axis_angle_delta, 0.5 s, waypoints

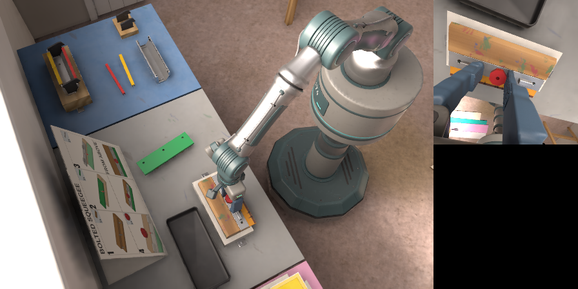R 562 373 913, 0 0 -100, 36 -93 0, 43. Base. Camera 665 822 2111, -7 -46 -88, -99 12 1

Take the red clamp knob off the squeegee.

position: -0.7 -0.6 0.4; rotation: 0.00 0.00 -1.00 23.8; gripper: 4.2
base: 0.0 0.0 0.0
